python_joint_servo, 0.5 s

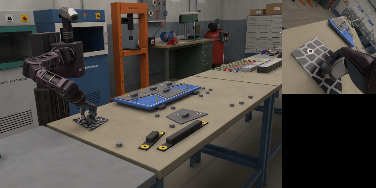R joints 107 95 -124 77 131 -68 -90, 341 -489 17, 0 -1 -100, 51 86 0, 15, tips 13 21 104, 20 48 105, 5 48 105, -8 34 55, -18 33 49. Torso joints 627. Base. Camera 819 -1639 468, -18 95 -26, 98 17 -3
arm.servo_j([1.874, 1.657, -2.171, 1.348, 2.286, -1.191, -1.574])
arm.gripper.move(0.015)
arm.move_thumb(0.013, 0.021, 0.104)
arm.move_index(0.020, 0.048, 0.105)
arm.move_middle(0.005, 0.048, 0.105)
arm.move_ring(-0.008, 0.034, 0.055)
arm.move_little(-0.018, 0.033, 0.049)
torso.move(0.627)
base.move(0.000, 0.000, 0.000)

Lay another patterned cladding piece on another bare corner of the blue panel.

arm.servo_j([1.907, 1.684, -2.065, 1.382, 2.210, -1.288, -1.475])
arm.gripper.move(0.000)
arm.move_thumb(0.014, 0.035, 0.100)
arm.move_index(0.019, 0.041, 0.103)
arm.move_middle(0.005, 0.042, 0.103)
arm.move_ring(-0.008, 0.034, 0.051)
arm.move_little(-0.017, 0.033, 0.045)
